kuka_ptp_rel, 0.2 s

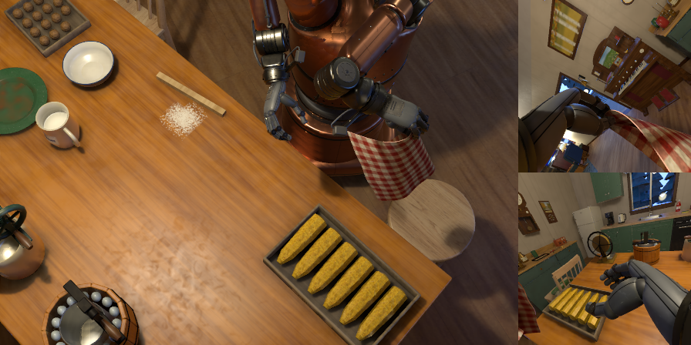R joints 30 5 20 141 -10 -33 55, 482 -208 1136, 62 62 -47, 70 -71 -1, 44, tips 12 11 104, 18 68 106, 4 68 106, -11 69 102. L joints -37 65 5 29 95 -112 -100, 571 27 1264, 4 46 -89, -43 -80 -43, 0, tips 13 -35 103, 17 -47 105, 4 -48 104, -10 -46 101. Torso joints 157. Camera 1134 -296 2418, -39 0 -92, 3 100 -1

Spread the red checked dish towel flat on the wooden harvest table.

; hold
